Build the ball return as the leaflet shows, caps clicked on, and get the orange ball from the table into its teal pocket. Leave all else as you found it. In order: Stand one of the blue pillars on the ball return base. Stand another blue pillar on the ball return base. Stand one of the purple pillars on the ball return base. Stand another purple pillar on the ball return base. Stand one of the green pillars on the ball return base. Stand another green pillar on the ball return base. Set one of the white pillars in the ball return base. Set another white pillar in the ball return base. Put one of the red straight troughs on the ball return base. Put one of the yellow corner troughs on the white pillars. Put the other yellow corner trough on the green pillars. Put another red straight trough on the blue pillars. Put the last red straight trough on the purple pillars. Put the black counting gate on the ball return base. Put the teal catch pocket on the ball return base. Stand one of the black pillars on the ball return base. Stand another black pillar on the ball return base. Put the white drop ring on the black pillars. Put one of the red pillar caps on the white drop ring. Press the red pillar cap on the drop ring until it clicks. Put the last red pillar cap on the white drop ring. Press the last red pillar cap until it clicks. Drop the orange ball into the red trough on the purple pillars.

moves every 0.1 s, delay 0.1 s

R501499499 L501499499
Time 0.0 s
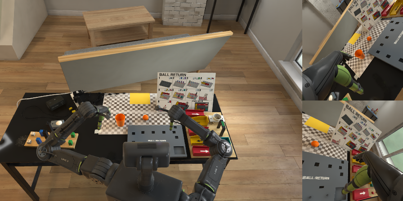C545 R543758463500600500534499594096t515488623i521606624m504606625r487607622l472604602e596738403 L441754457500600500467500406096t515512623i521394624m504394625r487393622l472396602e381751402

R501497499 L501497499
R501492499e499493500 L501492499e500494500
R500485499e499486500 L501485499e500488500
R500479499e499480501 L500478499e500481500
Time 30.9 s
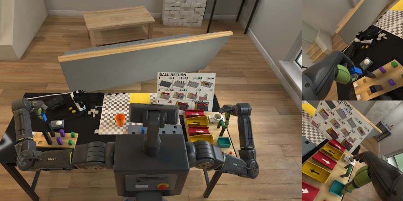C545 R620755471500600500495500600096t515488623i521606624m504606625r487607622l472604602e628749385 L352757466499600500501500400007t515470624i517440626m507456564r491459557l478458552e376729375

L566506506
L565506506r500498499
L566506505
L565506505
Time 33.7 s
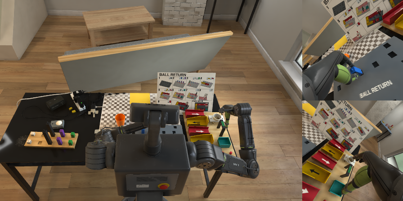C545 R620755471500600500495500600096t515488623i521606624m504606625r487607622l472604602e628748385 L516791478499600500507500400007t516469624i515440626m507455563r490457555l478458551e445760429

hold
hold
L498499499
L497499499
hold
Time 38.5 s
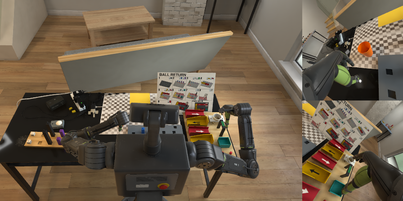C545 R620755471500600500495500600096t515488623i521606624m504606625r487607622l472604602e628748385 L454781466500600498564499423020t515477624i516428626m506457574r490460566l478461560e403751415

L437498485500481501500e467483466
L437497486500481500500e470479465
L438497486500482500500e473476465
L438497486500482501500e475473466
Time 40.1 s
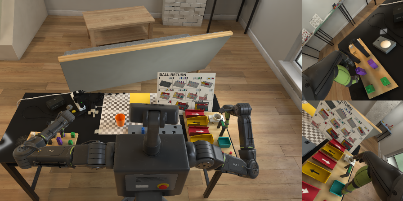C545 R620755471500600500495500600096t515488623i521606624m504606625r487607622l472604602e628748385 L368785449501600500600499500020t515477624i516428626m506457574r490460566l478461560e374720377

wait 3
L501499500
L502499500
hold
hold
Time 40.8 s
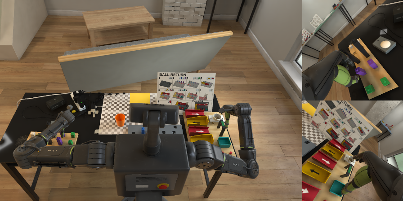C545 R620755471500600500495500600096t515488623i521606624m504606625r487607622l472604602e628748385 L369785449500600500600500500020t515477624i516428626m506457574r490460566l478461560e374720377

hold
L497508500
L494517501
L495521500
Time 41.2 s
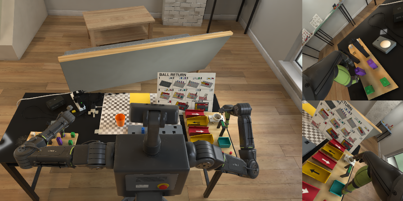C545 R620755471500600500495500600096t515488623i521606624m504606625r487607622l472604602e628748385 L368788450500600500600500500020t515477624i516428626m506457574r490460566l478461560e374721377

L498518500t500495500i500506500
L500511499
Lt500495500i500507500
Lt500495500i500507500
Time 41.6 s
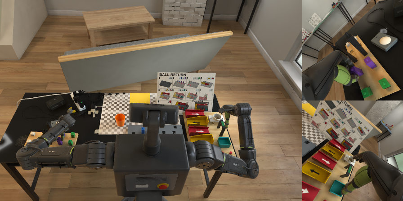C545 R620755471500600500495500600096t515488623i521606624m504606625r487607622l472604602e628748385 L367794450500600500600500500013t515473624i516433626m506457574r490460566l478461560e375725378

Li500507500
L500499500t499496500i500507500
Lt500498499i500505498
Lt500492498i501509497m500500498r500500498l501499498
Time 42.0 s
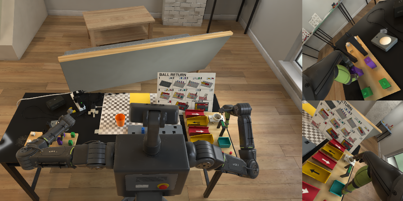C545 R620755471500600500495500600096t515488623i521606624m504606625r487607622l472604602e628748385 L367794450500600500600500500008t515471625i516438627m506457574r490460566l478461560e375725378

Lt501486496i502513495m500500497r500500497
Lt502484495i502513495l501500497
L500498500t502483495i503514495m500500497r500500497l500500497
L500491500t502484495m500500497r500500497
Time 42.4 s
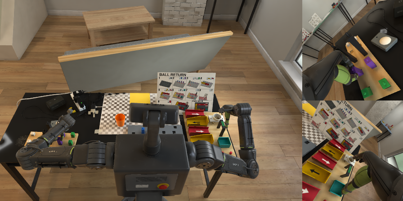C545 R620755471500600500495500600096t515488623i521606624m504606625r487607622l472604602e628748385 L367794450500600500600500500006t515470624i516440625m506456572r490460564l479461557e375725378

L501482500t501485496i502515495m500500497r500500497l501500498
L504471500500501500500t502485496m500500497r500500497l501499498
L511464501500503500500
L527462505500507500500m500500497r500499497l500500498
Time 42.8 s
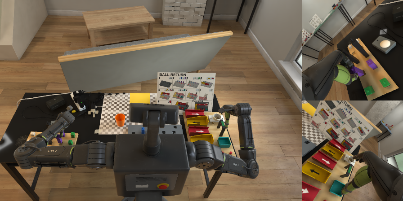C545 R620755471500600500495500600096t515488623i521606624m504606625r487607622l472604602e628748385 L368785450500600500600500499006t515469624i515440626m506456568r490460560l479460554e374721377

L544467509500511500500m500500497l500500498
L557479511500515500500e504515516
L563493512499517500500m500500497r499499498l500499499
L565499513499517500500
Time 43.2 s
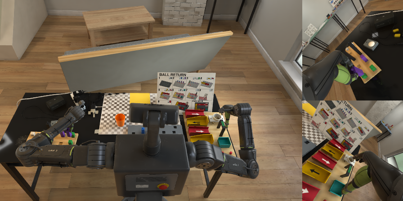C545 R620755471500600500495500600096t515488623i521606624m504606625r487607622l472604602e628748385 L388774453500600500598500481006t515469624i515440626m506456565r490459558l479460552e375722380

L565501513500517500500
L565501513500517499500m500499499r500498499l500499499e520528536
L565501512500517499500e518511542
L566500512500517500500e516495548
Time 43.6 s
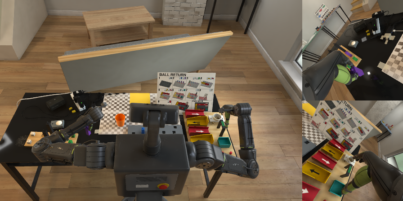C545 R620755471500600500495500600096t515488623i521606624m504606625r487607622l472604602e628748385 L416774459500600499590500457007t515469624i515440626m506455563r490458556l478458551e382736394

L565500512500517500500e520489551
L564500512500517499500e526491549
L564501512500517499500e532495547
L564501512500517499500e537495545
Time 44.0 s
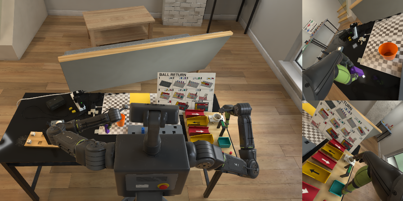C545 R620755471500600500495500600096t515488623i521606624m504606625r487607622l472604602e628748385 L445775464499600500577501436007t515469624i515440626m506455563r490457556l478458551e392734416

L565500512500518499500e538487544
L564499511500518499500e540475543
L564499511500517500500e545470541
L563500512500517500500e548480533
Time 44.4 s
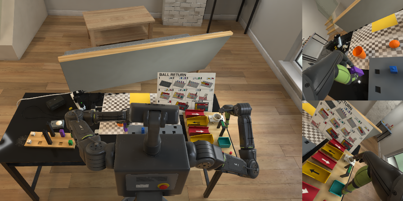C545 R620755471500600500495500600096t515488623i521606624m504606625r487607622l472604602e628749385 L473775469499600500557501418007t515469624i515440626m506455563r490457556l478458551e409728435

L563500512500517499500e548493524
L563500511500517499500e548497519
L564499511500517499500e549498515
L565499512500517499500e549500511
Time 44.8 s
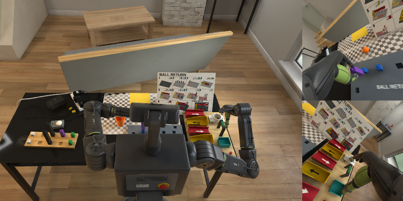C545 R620755471500600500495500600096t515488623i521606624m504606625r487607622l472604602e628748385 L501776473498600500535500406007t515469624i515440626m506455563r490457556l478458551e431722446

L563500513501517499500e548501507
L557509511501516499500e543508502
L548518509501513499500e536521496
L529524505500508499500e523529492
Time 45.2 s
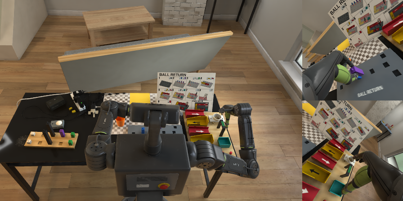C545 R620755471500600500495500600096t515488623i521606624m504606625r487607622l472604602e628748385 L527778478498600500511500401007t515469624i515440626m506455563r490457556l478458551e452723449

L512524502
L501517500501501499500
L499510499e500512496
Le500509497
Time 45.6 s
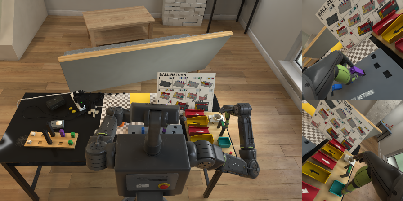C545 R620755471500600500495500600096t515488623i521606624m504606625r487607622l472604602e628748385 L533787479498600500506500400007t515469624i515440626m506455563r490457556l478458551e458731446

L499501499
hold
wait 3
L498498499
L498498498
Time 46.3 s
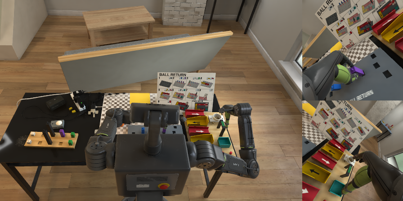C545 R620755471500600500495500600096t515488623i521606624m504606625r487607622l472604602e628749385 L533788479499600500506501400007t515469624i515440626m506455563r490457556l478458551e458734445

hold
hold
hold
L499501500
L499503500
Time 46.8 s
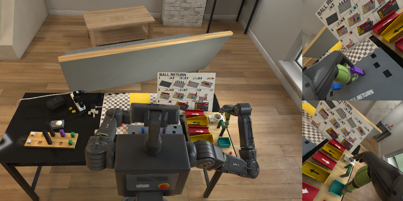C545 R620755471500600500495500600096t515488623i521606624m504606625r487607622l472604602e628749385 L533788479499600500506501400007t515469624i515440626m506455563r490457556l478458551e457734445

L499503499499500499500
L499503499
L499502499500500500500
L499501499
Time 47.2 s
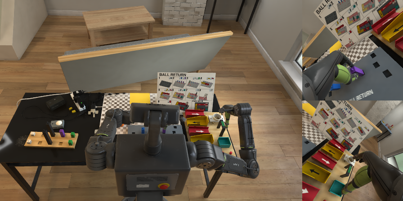C545 R620755471500600500495500600096t515488623i521606624m504606625r487607622l472604602e628749385 L533790479500600499506500400007t515469624i515440626m506455563r490457556l478458551e457735445

L499500499
L499501499
L499501499
L499502499
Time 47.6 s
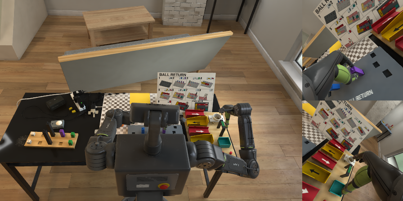C545 R620755471500600500495500600096t515488623i521606624m504606625r487607622l472604602e628749385 L533790479499600500506500400007t515469624i515440626m506455563r490457556l478458551e457735445

L500502499
L500502499e502506497
L499501500e501506497
hold
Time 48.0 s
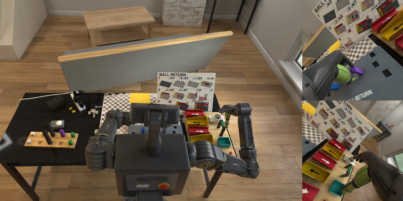C545 R620755471500600500495500600096t515488623i521606624m504606625r487607622l472604602e628748385 L533792479499600500506500400007t515469624i515440626m506455563r490457556l478458551e458737444

L499499499
hold
hold
L500502499
